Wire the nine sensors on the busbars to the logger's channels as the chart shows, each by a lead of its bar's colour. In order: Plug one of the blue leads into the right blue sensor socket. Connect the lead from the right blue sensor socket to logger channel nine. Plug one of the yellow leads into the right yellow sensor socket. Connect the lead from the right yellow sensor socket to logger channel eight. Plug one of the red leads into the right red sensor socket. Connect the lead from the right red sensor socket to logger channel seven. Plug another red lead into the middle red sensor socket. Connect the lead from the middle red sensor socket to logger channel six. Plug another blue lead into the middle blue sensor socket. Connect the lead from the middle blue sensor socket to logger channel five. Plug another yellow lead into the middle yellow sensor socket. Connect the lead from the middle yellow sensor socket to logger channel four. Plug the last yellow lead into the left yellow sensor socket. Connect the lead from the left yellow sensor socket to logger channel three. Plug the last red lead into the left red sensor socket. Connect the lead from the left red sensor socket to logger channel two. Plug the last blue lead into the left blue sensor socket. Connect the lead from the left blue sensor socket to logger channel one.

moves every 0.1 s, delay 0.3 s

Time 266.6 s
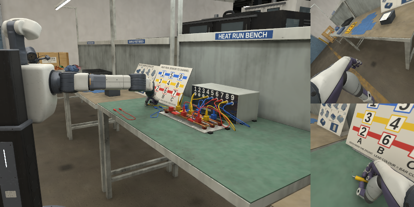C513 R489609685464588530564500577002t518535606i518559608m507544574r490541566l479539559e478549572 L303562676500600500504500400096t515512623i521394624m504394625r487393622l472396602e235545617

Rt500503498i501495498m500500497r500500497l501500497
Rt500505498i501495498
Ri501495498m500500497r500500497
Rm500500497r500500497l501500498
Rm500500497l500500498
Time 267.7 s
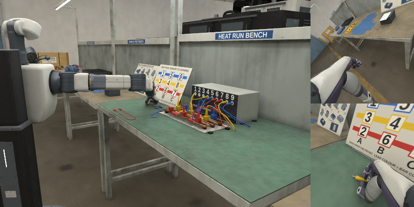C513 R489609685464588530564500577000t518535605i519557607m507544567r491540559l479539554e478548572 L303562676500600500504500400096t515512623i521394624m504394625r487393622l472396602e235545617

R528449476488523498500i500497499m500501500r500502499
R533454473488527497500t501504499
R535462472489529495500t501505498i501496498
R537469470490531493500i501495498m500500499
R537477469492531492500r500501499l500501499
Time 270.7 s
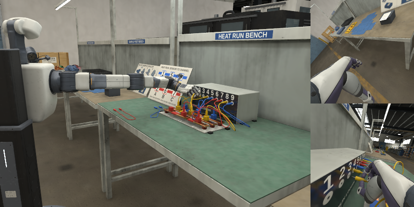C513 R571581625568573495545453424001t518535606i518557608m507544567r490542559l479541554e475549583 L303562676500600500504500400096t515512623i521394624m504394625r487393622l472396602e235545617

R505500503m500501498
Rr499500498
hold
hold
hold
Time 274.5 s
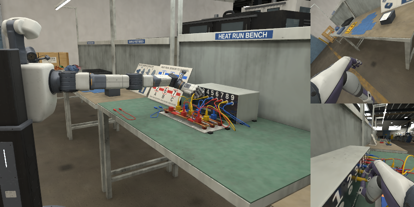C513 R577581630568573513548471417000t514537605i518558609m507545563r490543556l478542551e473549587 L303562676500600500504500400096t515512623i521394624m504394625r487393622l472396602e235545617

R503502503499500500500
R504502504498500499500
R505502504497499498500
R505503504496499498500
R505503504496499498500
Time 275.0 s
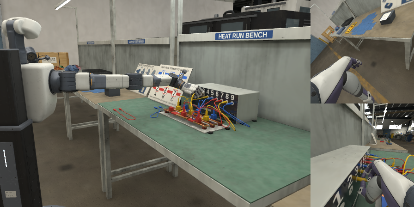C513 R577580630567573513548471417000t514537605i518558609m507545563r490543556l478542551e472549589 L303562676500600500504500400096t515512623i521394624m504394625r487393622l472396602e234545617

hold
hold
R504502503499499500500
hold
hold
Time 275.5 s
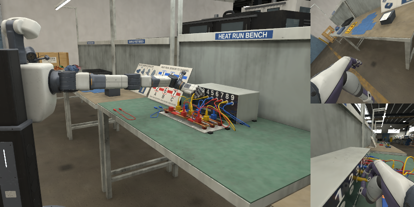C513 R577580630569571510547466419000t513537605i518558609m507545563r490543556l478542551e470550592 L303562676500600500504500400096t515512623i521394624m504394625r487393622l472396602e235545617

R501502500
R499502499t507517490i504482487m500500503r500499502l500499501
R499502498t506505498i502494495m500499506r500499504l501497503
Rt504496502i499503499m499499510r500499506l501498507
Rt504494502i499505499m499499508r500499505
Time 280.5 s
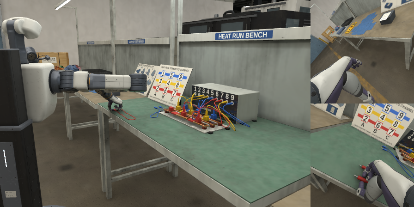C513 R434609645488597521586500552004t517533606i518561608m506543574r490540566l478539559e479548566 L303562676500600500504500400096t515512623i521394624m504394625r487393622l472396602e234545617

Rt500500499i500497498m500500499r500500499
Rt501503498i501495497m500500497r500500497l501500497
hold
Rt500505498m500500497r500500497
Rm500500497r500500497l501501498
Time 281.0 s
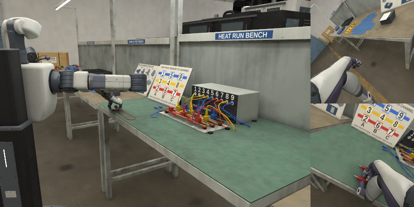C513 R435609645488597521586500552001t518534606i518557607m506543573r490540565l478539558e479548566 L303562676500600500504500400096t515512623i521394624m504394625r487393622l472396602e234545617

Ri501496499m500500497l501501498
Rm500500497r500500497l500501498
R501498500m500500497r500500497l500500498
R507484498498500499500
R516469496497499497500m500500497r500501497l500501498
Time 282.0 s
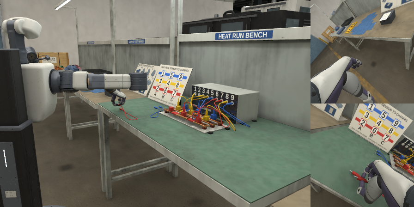C513 R447597640497599511583496556001t518535606i519557608m506544564r490541558l478541552e481544557 L303562676500600500504500400096t515512623i521394624m504394625r487393622l472396602e234545617

R561486482479490479500t500504498i501496498m500500499
R560487481479490478500t500505498i501495498r500501499l500500499
R560487481479490478500m500501498r499501498e499497486
R560487481479490478500m500501498l500501498e498498487
R560487482480490479500t501505498i501495497
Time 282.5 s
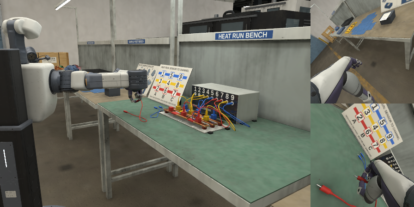C513 R477590631528594482572492569001t518535606i519557608m506544566r490542558l478541553e481541548 L303562676500600500504500400096t515512623i521394624m504394625r487393622l472396602e234545617

R559488482481490480500r500500499
R559488481482491481500
R556491482484493483500
R549496485488494487500
R535506489492496492500
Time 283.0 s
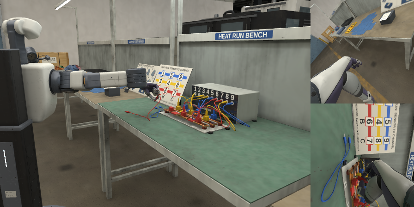C513 R512581620566563460555496584001t518535606i519557608m506545563r490543556l478542551e480537538 L303562676500600500504500400096t515512623i521394624m504394625r487393622l472396602e234545617

R522513493496497495500
R510512497
Rt500503498i500497498
R499501500500500500500t500502499i500498499m500499501r500500501l501499501
Rm500499502r500499502l501499502
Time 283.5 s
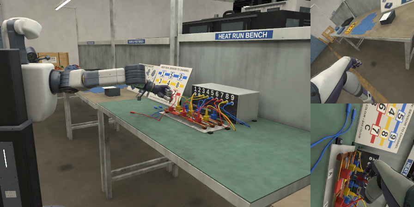C513 R530583615577547457549500587001t518535606i519557608m506545563r490543556l478542551e479534535 L303562676500600500504500400096t515512623i521394624m504394625r487393622l472396602e234545617

Rm500499503r500499503l501499503
hold
hold
R502502499
R504505498501500499500
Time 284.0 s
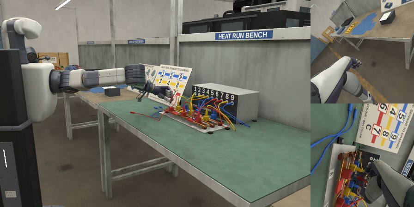C513 R529583615577547457549500587001t518535606i518557608m506544566r490542559l479541554e479534535 L303562676500600500504500400096t515512623i521394624m504394625r487393622l472396602e234545617

R506506497
R506505497
R503504499501500500500
R500504500
R499504501
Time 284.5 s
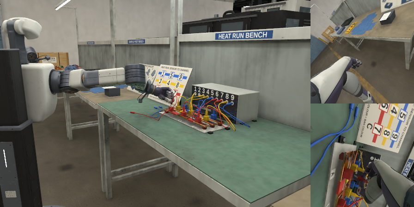C513 R531585614577547457549499587001t518535606i518557608m506544566r490542559l479541554e479534535 L303562676500600500504500400096t515512623i521394624m504394625r487393622l472396602e234545617

R499504501
R498502501
R497501501
R496501502
R497501502m500500501r500500501
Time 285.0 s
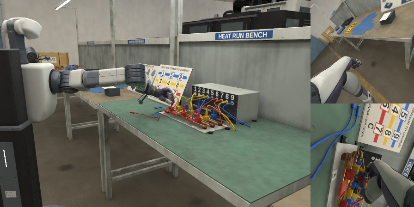C513 R531587614577547457549498587001t517535606i518557608m506544566r490542559l479541554e479534536 L303562676500600500504500400096t515512623i521394624m504394625r487393622l472396602e234545617

R497501502t501503499i501497498
R498501502t501502499r500500499
R498500501r500500499
Ri500498499
Rr500500501
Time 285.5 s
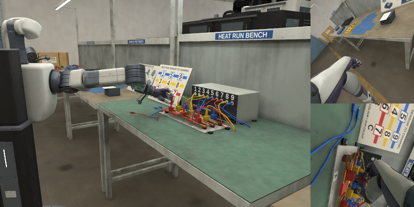C513 R529587615577547458549498587001t517535606i519557608m506544567r490542560l479541554e479534536 L303562676500600500504500400096t515512623i521394624m504394625r487393622l472396602e234545617

hold
hold
hold
hold
hold
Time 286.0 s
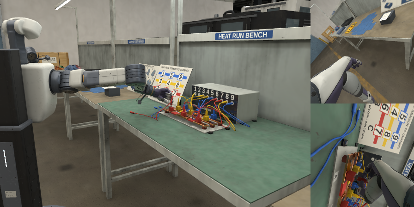C513 R529587615577547458549498587001t518535606i518557608m506544567r490542560l479541554e479534536 L303562676500600500504500400096t515512623i521394624m504394625r487393622l472396602e234545617

hold
hold
hold
hold
R500502500t501505498i501495498m500500501l500499501
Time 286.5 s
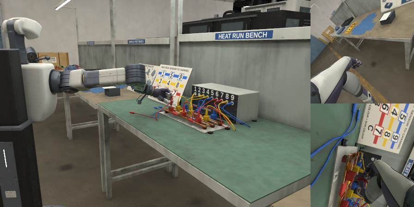C513 R529587615577547457549498587001t518535606i518557608m506544567r490542560l479541554e479534536 L303562676500600500504500400096t515512623i521394624m504394625r487393622l472396602e234545617

R500505500t501509496i502492496m500500499r500500499l500499500
R500507499t501511494i502489494m500500498r500500498l500500499
R500508499t502513493i502487492m500500497r500501497l501501498
R501509500500499500500t503515492i503485491l501501498
R501508500500498500500t503518491i504483489m500501498r500501498l500501498
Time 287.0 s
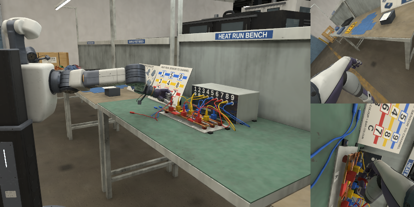C513 R529588615577547458549498587000t517536605i519557608m506544566r490542559l478540554e479534537 L303562676500600500504500400096t515512623i521394624m504394625r487393622l472396602e234545617

R500508499499496500500t504519488i503481486m500501498
R500508499499495501500t505522487i505479485
R500509499499494501500t505522485i505478483
R500510500499493501500r500501499
R500510500499492501500
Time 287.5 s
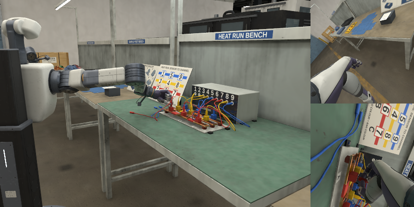C513 R529589615579547461545497589000t516536605i518557608m506545563r490543557l478541551e479534535 L303562676500600500504500400096t515512623i521394624m504394625r487393622l472396602e234545617

R501509500499493501500
R501508500500494500500
R500507500500495500500
R501508500500496501500
R501509500499497501500
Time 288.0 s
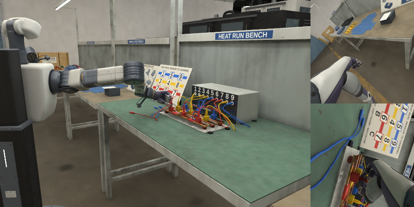C513 R529591615583547470535498594000t516537605i518557608m506545563r490544556l478542551e478531532 L303562676500600500504500400096t515512623i521394624m504394625r487393622l472396602e234545617

hold
hold
R501500501t503512494i503486492
R501498501t500501499i500498499
Rt500498500i500502500
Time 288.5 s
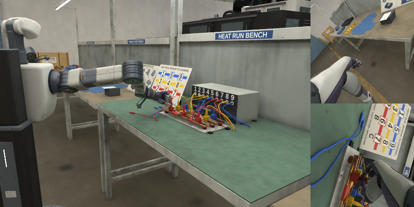C513 R529591615585546474531497595000t516537605i518558608m506545563r490544556l478541551e477531531 L303562676500600500504500400096t515512623i521394624m504394625r487393622l472396602e234545617

Rt499496500i499505500
hold
R498499501i500502500
R485493504501500503500i500501500m500499503r500499502l500499501
R471486507503500507500t501500501m500500506r500498506l500499504
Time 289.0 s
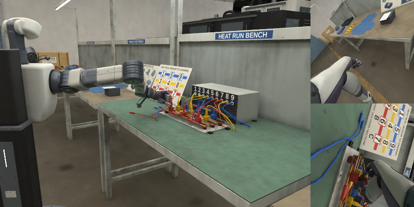C513 R529590615584547474531498595005t516533605i518561608m506545563r490544556l478541551e477530530 L303562676500600500504500400096t515512623i521394624m504394625r487393622l472396602e234545617

R462486507507502515500m500500506r500499504l500499503
R460493506511503522500m500500506r500497504l501499506
R463499505513504527500t501500500m500499505r500498504l501499504
R467501503513504528500m500500502r500499505l501499504
R469502503513504528500m500500502e495503483
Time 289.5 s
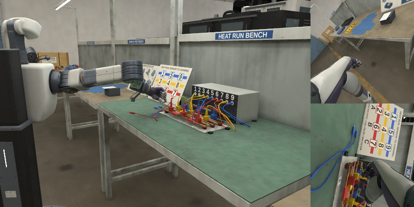C513 R515586618573564477533496594006t517532606i518562608m506544570r490541561l478540555e476529527 L303562676500600500504500400096t515512623i521394624m504394625r487393622l472396602e234545617

R470503502513504528500m500500502e495506484
R471504502513503528500
R472504501513503528500
R471505501513504528500
R470504502513504528500
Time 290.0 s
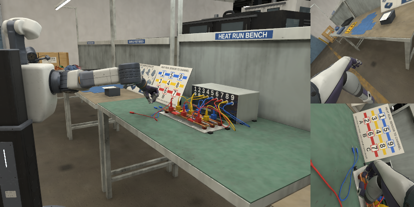C513 R497589620531595492542493590006t517532606i518562608m507544574r490540566l479539559e474531519 L303562676500600500504500400096t515512623i521394624m504394625r487393622l472396602e234545617

R469505502513504528500
R469506502512503527500e494511485
R468509502511503525500e495513487
R469512502510503522500
R477517502507502516500
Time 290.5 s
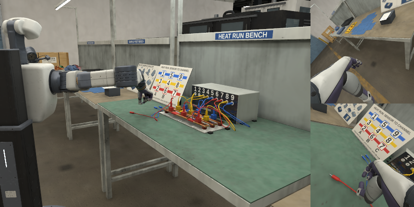C513 R479591621483598514551497586006t517532606i518562608m507544574r490540566l479539559e470534511 L303562676500600500504500400096t515512623i521394624m504394625r487393622l472396602e234545617

R486519501505501510500
R493513501
R498506500
hold
hold
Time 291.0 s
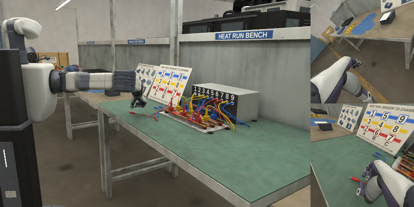C513 R468598623460588526554500584006t517532606i518562608m507544574r490540566l479539559e469538509 L303562676500600500504500400096t515512623i521394624m504394625r487393622l472396602e234545617

hold
R498507506
R495514513
R495519514499499499500
R497519511
R498517505
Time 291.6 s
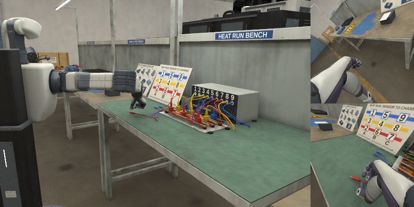C513 R467600624460588525554500584006t517532606i518562608m507544574r490540566l479539559e471538512 L303562676500600500504500400096t515512623i521394624m504394625r487393622l472396602e234545617

R499514502e503505506
R500508500
hold
hold
Rt500499501
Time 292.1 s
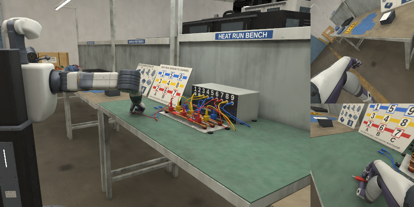C513 R466609628461589525553500585005t517532606i518562608m507544574r490540566l479539559e474540517 L303562676500600500504500400096t515512623i521394624m504394625r487393622l472396602e234545617

hold
Rt500504500i500495500
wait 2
Rt500498500i500499500
Rt500501499i501498499m500500499r500500499l500500499
Rt500503498i501496498m500500497r500500497l500500497
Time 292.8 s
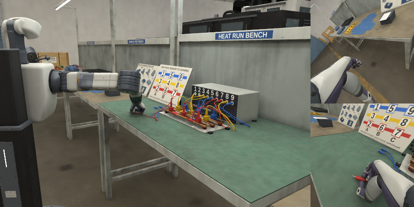C513 R466609628461589525553500585001t518535606i518559608m507544574r490540566l479539559e474540517 L303562676500600500504500400096t515512623i521394624m504394625r487393622l472396602e234545617

Rt500504498l501500497
Rt500505498i500495498m500500497r500500497
Rm500500497r500500497l501501498
Rt500504499m500500497l500500498
Rm500500497r500500497l500500498
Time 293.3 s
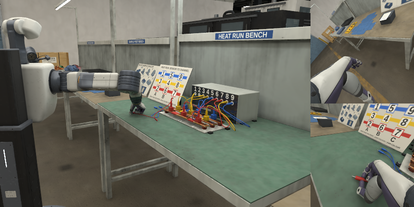C513 R466609628461589525553500585000t518535605i519558607m507544571r490540563l479539557e474540517 L303562676500600500504500400096t515512623i521394624m504394625r487393622l472396602e234545617

R500498500m500500497r500500497l500500498
R502481500498502500500
R506461500496506499500i501496499m500500497r500501498l500501498
R521450499492514497500e498497498
R536452500488521495500m500501498l500501499
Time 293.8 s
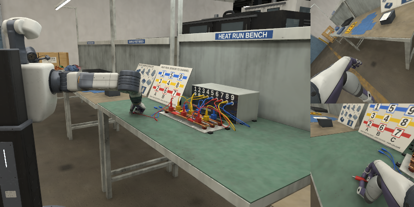C513 R466608628461589524553500585000t518535606i518557607m507544567r491540559l479540554e473539516 L303562676500600500504500400096t515512623i521394624m504394625r487393622l472396602e234545617

R549462501486527494500i501495497m500501498r499501499l500501499
R554474501487530493500t501505498
R554480501490531491500r499501499l500501499
R551482501492531490500t501506498r500501499
R550483501494532488500e510504531
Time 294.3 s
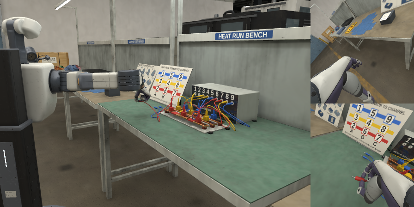C513 R480588628472594520575508566001t518535606i519557608m507545564r490541557l478541552e474537518 L303562676500600500504500400096t515512623i521394624m504394625r487393622l472396602e234544617

R549484501496532487500
R548485501498531486500
R548485501499531485500
R548485501501530484500
R548485501503530483500
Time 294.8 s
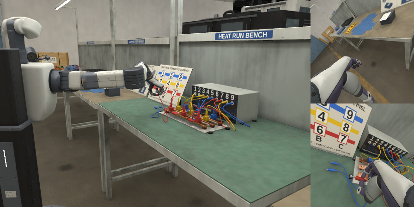C513 R510577628502599515599496511000t518536606i519557608m507545563r490542556l478542551e479537536 L303562676500600500504500400096t515512623i521394624m504394625r487393622l472396602e234544617

R550485501504529482500
R552486502504528481500
R555493504505528480500
R556501507506527479500
R550516510506523481500
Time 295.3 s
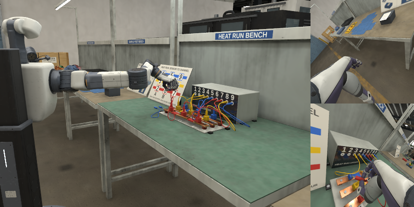C513 R536569628536593510586470459000t518536606i519557608m507545563r490542556l478542551e481542554 L303562676500600500504500400096t515512623i521394624m504394625r487393622l472396602e234544617

R540528512505518483500
R529532512503513487500
R519529510501508491500
R510519506
R504509503500501498500
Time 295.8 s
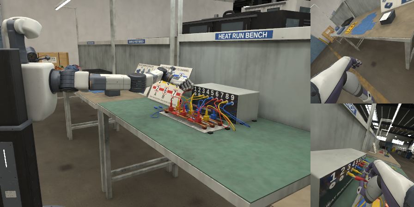C513 R561575632564577498551455427000t518536606i519557608m507545563r490542556l478542551e475552582 L303562676500600500504500400096t515512623i521394624m504394625r487393622l472396602e234544617

Rt501504498i500496498r500501500
Rt501503499i500497499
Rt501502499i500498499m500500502r500500502l501499502
Rm500499503
Rm500499504r500499503l501499503
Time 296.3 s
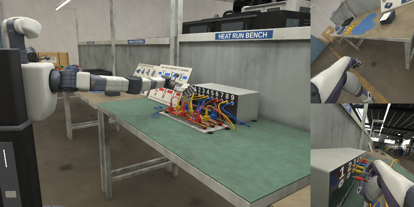C513 R565581634568573495545453424000t518536606i519557608m507545563r490543556l478542551e471554590 L303562676500600500504500400096t515512623i521394624m504394625r487393622l472396602e234544617

hold
hold
R504501501500498500500t501503499i501496499e501505499
R507501501501497499500t501504498i501496498
R506501501m500501499r500500499l500500499
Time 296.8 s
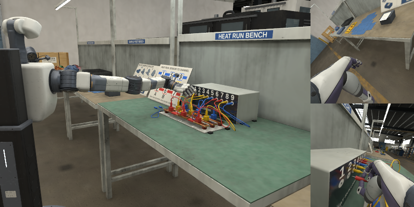C513 R565581634568573495545453424000t518535606i518558608m507544567r490542559l479541554e471554590 L303562676500600500504500400096t515512623i521394624m504394625r487393622l472396602e234544617

Rm500501498r500500498
R500500500
hold
hold
hold
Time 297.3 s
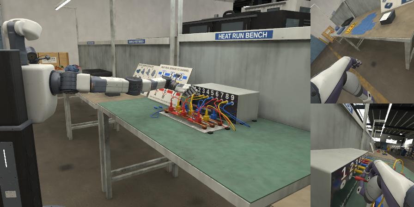C513 R567581635569573497547453425001t519535606i519557608m507545565r490542558l479540553e471556590 L303562676500600500504500400096t515512623i521394624m504394625r487393622l472396602e235545617

R501500500
R502501500
R502501501
R502500502
R503500502
R503500502
R502499502
